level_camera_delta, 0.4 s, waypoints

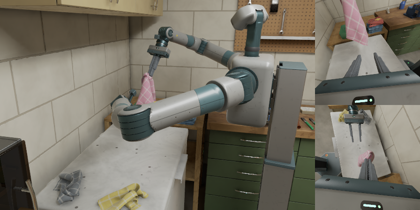R -39 284 1479, -34 87 -36, -81 -8 58, 2. L -84 488 1276, 29 56 78, 94 0 -35, 49. Base. Camera 665, 0 30 95, 100 -1 0

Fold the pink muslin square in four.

R496500497501536498499 L507494501503494499500 B500500500
